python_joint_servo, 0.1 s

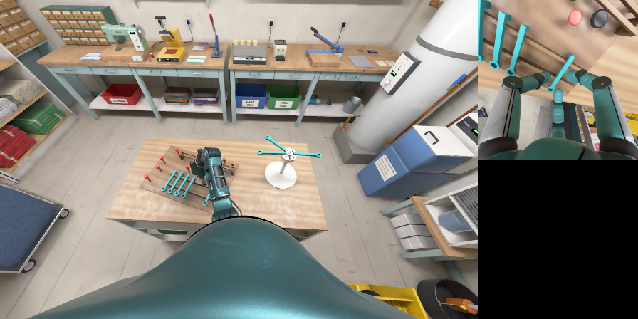R joints -19 22 84 32 -82 127, 497 204 934, -1 0 -100, -28 -96 0, 30, tips 0 -23 152, 21 12 152, -20 12 153. Torso joints 798. Base. Head 3 55. Camera 102 3 1682, 58 3 -82, 5 -100 0
arm.servo_j([-0.329, 0.382, 1.460, 0.562, -1.425, 2.223])
arm.gripper.move(0.030)
arm.move_thumb(0.000, -0.023, 0.152)
arm.move_index(0.021, 0.012, 0.152)
arm.move_middle(-0.020, 0.012, 0.153)
torso.move(0.798)
base.move(0.000, 0.000, 0.000)
head.move(0.050, 0.957)

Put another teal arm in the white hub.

arm.servo_j([-0.450, 0.445, 1.247, 0.537, -1.225, 2.249])
arm.move_index(0.020, 0.012, 0.152)
arm.move_middle(-0.021, 0.012, 0.153)
head.move(0.052, 0.957)
